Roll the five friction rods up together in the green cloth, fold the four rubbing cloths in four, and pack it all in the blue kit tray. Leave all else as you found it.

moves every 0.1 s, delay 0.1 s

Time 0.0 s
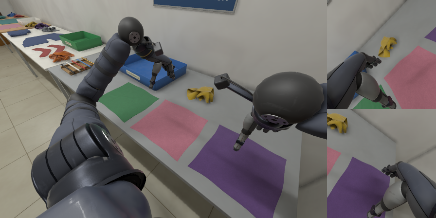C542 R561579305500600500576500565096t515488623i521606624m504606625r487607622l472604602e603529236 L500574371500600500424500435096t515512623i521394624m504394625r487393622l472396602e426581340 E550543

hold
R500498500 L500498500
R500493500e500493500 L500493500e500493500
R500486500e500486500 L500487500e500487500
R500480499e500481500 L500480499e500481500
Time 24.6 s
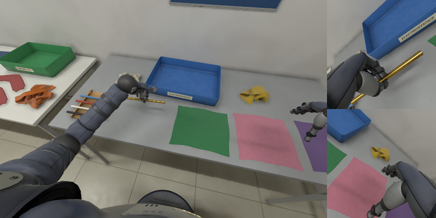C552 R627605313500600500521500598096t515488623i521606624m504606625r487607622l472604602e639552210 L479635368500600500479500402007t516465624i522442626m504443625r488443621l473446609e418613292 E510552

L547500482
L547501482
L547501483
L546501483
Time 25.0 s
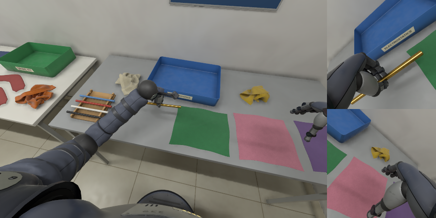C552 R627605313500600500521500598096t515488623i521606624m504606625r487607622l472604602e639552210 L500636361500600499479499402007t516465624i522442626m504443625r488443621l473446609e433616294 E510552

L546501483t499480493i498514495m501507497r499500500
L547501483
L547501482e534499502
L547502482
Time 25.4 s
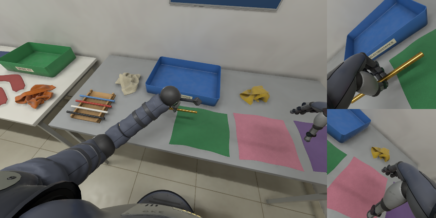C552 R627605313500600500521500598096t515488623i521606624m504606625r487607622l472604602e639552210 L521636353500600499479499402007t515465624i520443626m504443625r487443622l473446609e448617295 E510552

L546503482
L545509482
L542516483e525492503
L539523484e517486512
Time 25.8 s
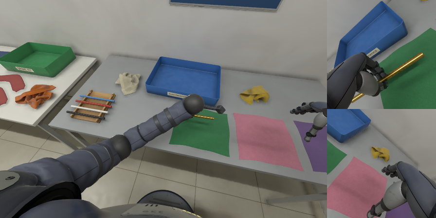C552 R627605313500600500521500598096t515488623i521606624m504606625r487607622l472604602e638552210 L540641346500600499479499402007t515465624i520443626m504443625r487442622l473446609e462615295 E510552

L535526487e515484513
L526523491e513487510
L517515494e509490507
L508507496e504495504
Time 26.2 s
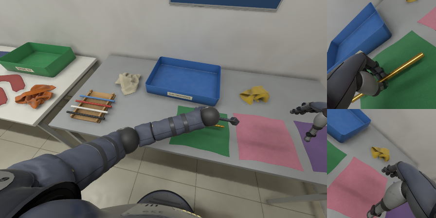C552 R627605313500600500521500598096t515488623i521606624m504606625r487607622l472604602e638552210 L552650341500600499479499402007t515465624i520443626m504443625r487442622l473446609e468609299 E510552

hold
hold
hold
L500506500500501500500e498497503
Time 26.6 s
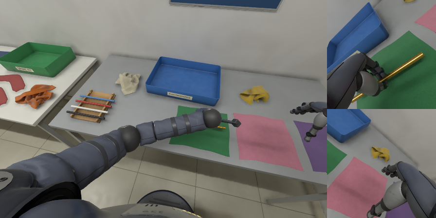C552 R627605313500600500521500598096t515488623i521606624m504606625r487607622l472604602e639552210 L553650341500600499479499402007t515465624i520443626m504443625r487442622l473446609e469609299 E510552

L501512500e498494506
L502515500501501500500e498493508
L502514500501502500500t502480492i500514494m500507496e499494507
L500508501e499496504
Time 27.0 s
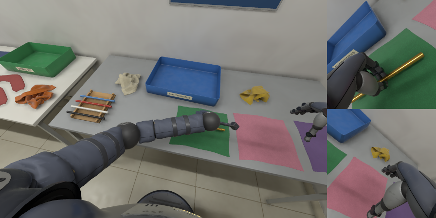C552 R627605313500600500521500598096t515488623i521606624m504606625r487607622l472604602e639552210 L554656341500600500477500403007t515465624i520443626m504443625r487442622l473446609e468606302 E510552

Le499498502
hold
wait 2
L500500500
L500501499e500496504
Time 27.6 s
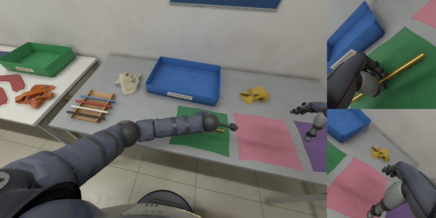C552 R627605313500600500521500598096t515488623i521606624m504606625r487607622l472604602e639552210 L554657341500600500477500403007t515466624i521443625m504443625r487443622l473446609e468606303 E510552

L500502499e500494506
L500502500e500494505
L500503500e501495504
L500502500e501495504
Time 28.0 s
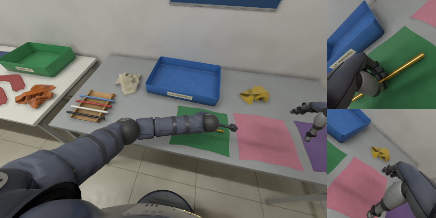C552 R627605313500600500521500598096t515488623i521606624m504606625r487607622l472604602e639552210 L554658341500600500477500403007t515466624i521443625m504443625r487443622l473446609e468604305 E510552

L500502499e501495504
L500502499e501495504
L500503500499499500500
L499503500t502478492i499512496m500506498r501503499l500501500
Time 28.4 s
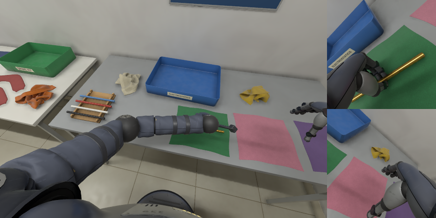C552 R627605313500600500521500598096t515488623i521606624m504606625r487607622l472604602e639552210 L554659341500600500477500403007t515466624i521444625m504443625r487443622l473446609e468602306 E510552

L500500500500500500500
hold
hold
L499500500
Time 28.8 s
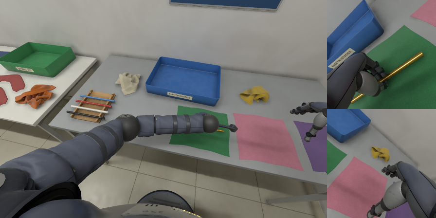C552 R627605313500600500521500598096t515488623i521606624m504606625r487607622l472604602e639552210 L554659341500600500477500403007t515465624i521443626m504443625r488443621l473447609e468602306 E510552

hold
hold
Lm501507497
L500499500t501483494i500509496m501504498r500500499l499498500e500495504
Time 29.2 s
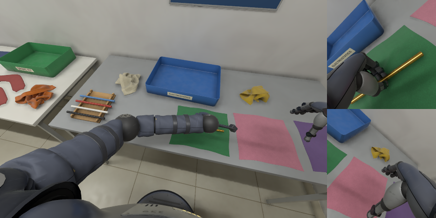C552 R627605313500600500521500598096t515488623i521606624m504606625r487607622l472604602e639552210 L554659341500600500477500403007t515465624i521443626m504443626r488444621l473447609e468602306 E510552

Lt500495498i500501498m500498499r500495500l499492501
Lt500504500i500494500m500494500r500492500l500491500
Lt499506500i500494500m500494500l500492500
Lt500506501i500494500m500495500l501493499
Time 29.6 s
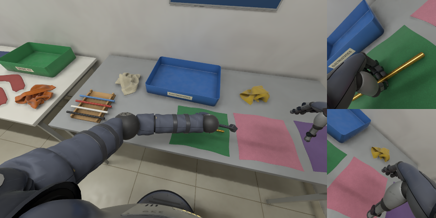C552 R627605313500600500521500598096t515488623i521606624m504606625r487607622l472604602e639552210 L554659341500600500477500403016t515468624i521438625m504437625r488436621l472438609e468601307 E510552

Lt500503500i500498500m500498500l500495500
hold
hold
hold
L499487500i500499500m500499500r500499500l500499500
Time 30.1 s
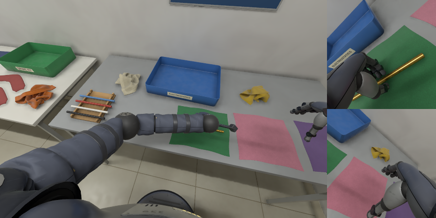C552 R627605313500600500521500598096t515488623i521606624m504606625r487607622l472604602e639552210 L554659341500600500477500403021t515471624i521436625m504435625r488435621l472434609e468601307 E510552

L498474500t500501500r500498500l500498500e496487511
L490464502e489482516
L480462504500499501500i500499500m500499500e480484516
L469466507t500501500e471488514
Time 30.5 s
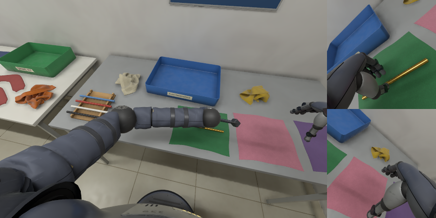C552 R627605313500600500521500598096t515488623i521606624m504606625r487607622l472604602e638552210 L550645342500600501478501402022t515472624i521434625m504434625r488434621l472432609e463595313 E510552

L461474509499499500500e463491512
L455484511e457494508
L452494511e454496504
L452499513
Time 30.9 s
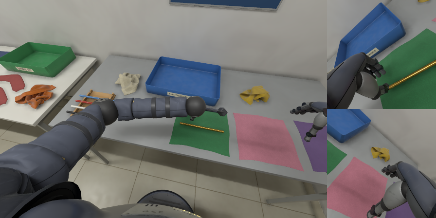C552 R627605313500600500521500598096t515488623i521606624m504606625r487607622l472604602e639552210 L531637346500600500479500402023t515472624i521434626m504434625r488434621l472432609e445592316 E510552

L453500514
L453500515
L453500516e457492494
L453500516e458489493
